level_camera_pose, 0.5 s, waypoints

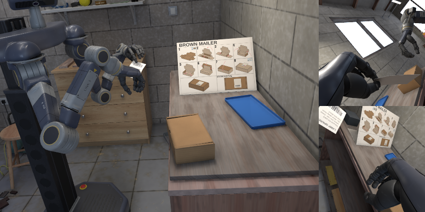R -145 370 1008, 6 98 20, 74 -17 65, 15, tips 15 32 124, 21 62 126, 4 62 125, -13 63 122, -28 65 109. L -145 331 1324, 44 54 -72, -16 83 53, 7, tips 20 -41 124, 22 -51 123, 4 -75 125, -13 -75 122, -28 -78 109. Base. Camera 1390, -4 41 91, 100 9 0
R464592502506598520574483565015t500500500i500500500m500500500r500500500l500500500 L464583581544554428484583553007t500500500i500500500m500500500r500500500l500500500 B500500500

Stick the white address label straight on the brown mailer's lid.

L464583581544554428484583553000t502486495i499510496m500501500 B519346569
